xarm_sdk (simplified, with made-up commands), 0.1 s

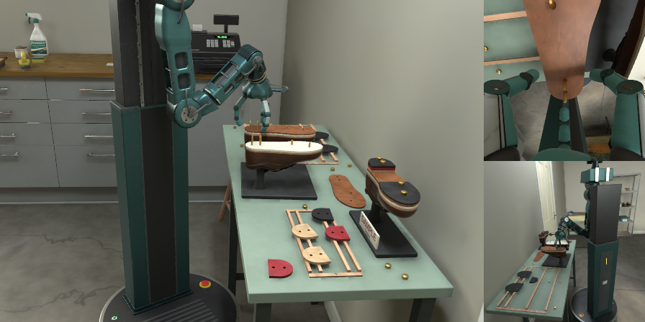R 71 302 184, -1 -2 -100, 44 -90 2, 91, tips 0 -54 152, 47 27 152, -46 26 152. Base. Camera 1266 -563 657, -76 52 -39, 55 83 3
arm.set_servo_cartesian([70.8, 301.7, 184.1, 179.1, 1.3, 25.9])
arm.set_gripper_position(521)
arm.move_thumb(0.0, -54.1, 152.2)
arm.move_index(46.8, 27.0, 152.1)
arm.move_middle(-45.7, 26.4, 152.0)
base.move(0.0, 0.0, 0.0)

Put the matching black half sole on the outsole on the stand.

arm.set_servo_cartesian([75.7, 317.7, 220.7, 179.4, 0.8, 22.6])
arm.set_gripper_position(532)
arm.move_thumb(0.0, -56.5, 152.2)
arm.move_index(48.6, 28.1, 152.1)
arm.move_middle(-48.3, 28.1, 152.0)
